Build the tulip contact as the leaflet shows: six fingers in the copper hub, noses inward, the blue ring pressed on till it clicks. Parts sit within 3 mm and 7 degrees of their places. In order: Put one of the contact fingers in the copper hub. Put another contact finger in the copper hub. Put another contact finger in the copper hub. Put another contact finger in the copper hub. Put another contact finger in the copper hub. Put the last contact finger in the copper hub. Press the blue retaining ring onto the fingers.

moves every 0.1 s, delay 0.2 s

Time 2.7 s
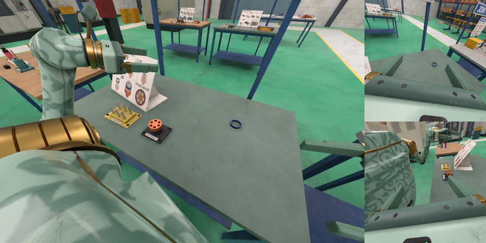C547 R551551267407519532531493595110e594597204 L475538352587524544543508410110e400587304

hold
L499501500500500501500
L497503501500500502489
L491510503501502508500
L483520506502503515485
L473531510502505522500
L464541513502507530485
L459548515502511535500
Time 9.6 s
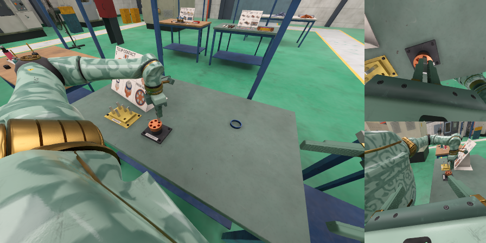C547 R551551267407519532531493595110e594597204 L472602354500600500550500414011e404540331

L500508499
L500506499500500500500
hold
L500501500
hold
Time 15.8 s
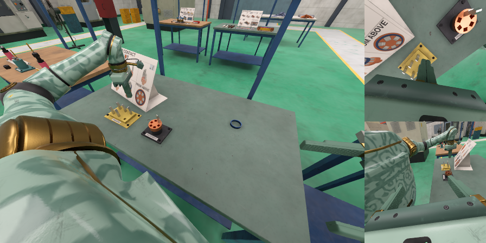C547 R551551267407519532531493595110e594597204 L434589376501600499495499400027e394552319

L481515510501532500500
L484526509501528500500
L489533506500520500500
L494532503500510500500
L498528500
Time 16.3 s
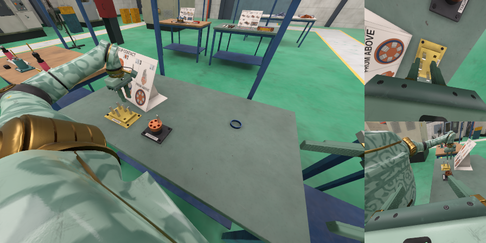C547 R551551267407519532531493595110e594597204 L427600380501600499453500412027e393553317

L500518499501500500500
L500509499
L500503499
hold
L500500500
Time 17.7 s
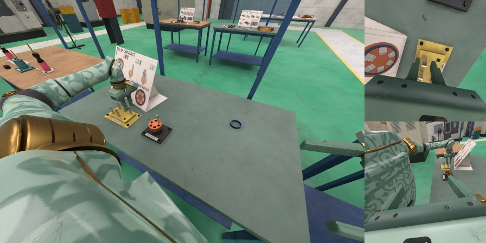C547 R551551267407519532531493595110e594597204 L426612380501600500451500413027e392556316

L499510499
hold
L500501500
hold
L500499500500501500473
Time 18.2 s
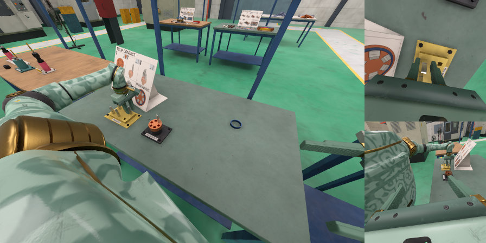C547 R551551267407519532531493595110e594597204 L426617380501600500451500413027e393557316

hold
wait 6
L500499499
hold
hold
L500493499
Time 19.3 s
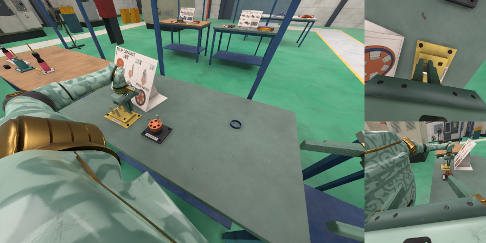C547 R551551267407519532531493595110e594597204 L426617380501600500450500413011e393557316

L500485499500499500500
L502470498500495500500
L505457497500489501500
L513450493500476500500
L522448488499462500500
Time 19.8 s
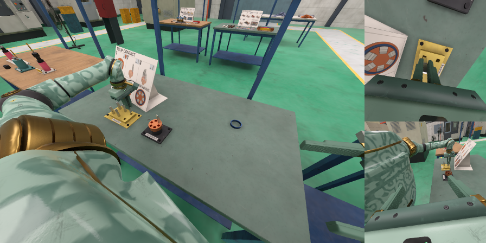C547 R551551267407519532531493595110e594597204 L427605379500600500457500410011e392554316

L531451483499453500500
L536460480499451500500
L539474479500449499500
L539489479500449499500
L539497478499448499500
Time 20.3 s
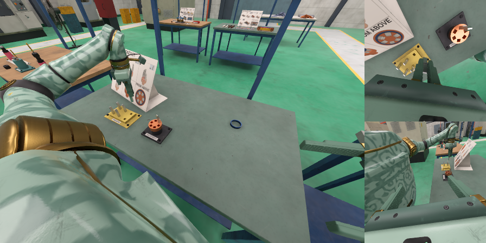C547 R551551267407519532531493595110e594597204 L446582369500600501548500412011e395550321

L539499478499448499500
L535501480500450500500
L530505483500453500500
L521517488500463499500
L511528493500476498500
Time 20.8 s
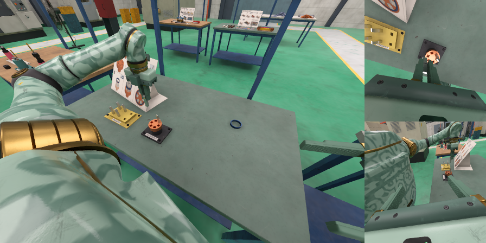C547 R551551267407519532531493595110e594597204 L463583359499600500598501478011e400544327

L504534497499488499500
L501535499
L501525499
L500514499501500499500
hold
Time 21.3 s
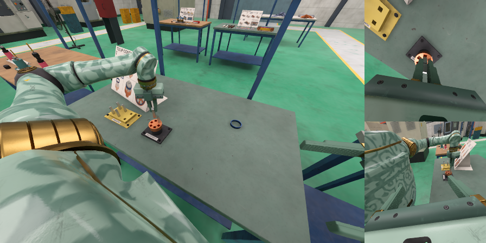C547 R551551267407519532531493595110e594597204 L466599358500600499600500501011e401546327

hold
hold
L500500499
L500501499500499500500
L500503499
L500505499500499500500
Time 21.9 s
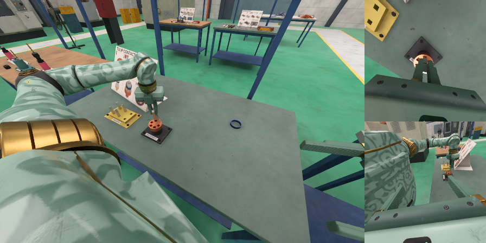C547 R551551267407519532531493595110e594597204 L466601357501600500600499501011e400547327

L500507499
L499508499
L499508500
L500507500e500496501
L500505500e501494502
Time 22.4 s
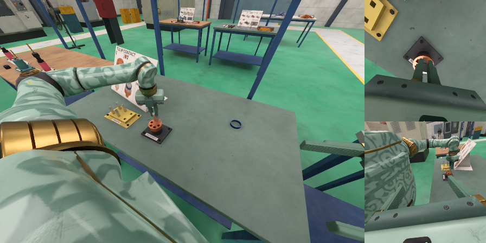C547 R551551267407519532531493595110e594597204 L466605357501600500600499502011e400548327

hold
hold
hold
L499502499500500500516
hold
hold
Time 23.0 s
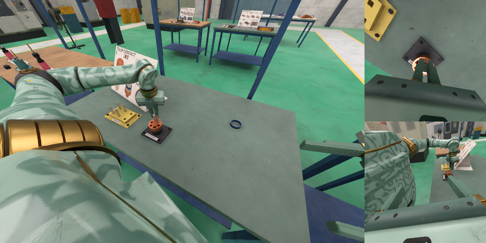C547 R551551267407519532531493595110e594597204 L466606357500600500600500502011e400546327

hold
L500497500
L500493500
L500485500
L500474499
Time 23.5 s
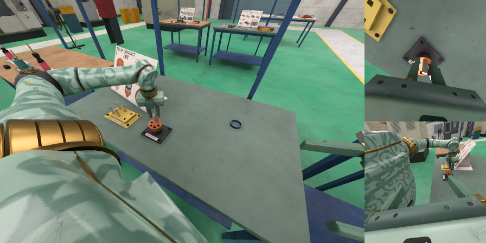C547 R551551267407519532531493595110e594597204 L466606357500600500600500502027e400547327

L495470501500496500500
L486474504500489500500
L470484509499481500500
L452494515499474500500
L439503518499470500500e482520473
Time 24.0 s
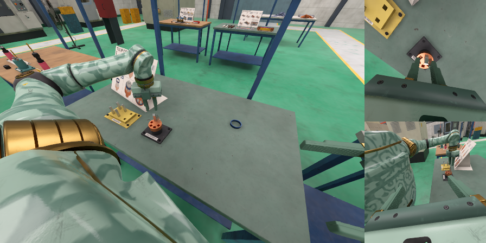C547 R551551267407518532531493595110e594597204 L459592360501600500598499518027e397551324

L435509520499470501500e481507473
L432514521500469502500e485504477
L433519521500469502500e489505481
L440523518500470502500e493506486
L452524514500473502500e497508491
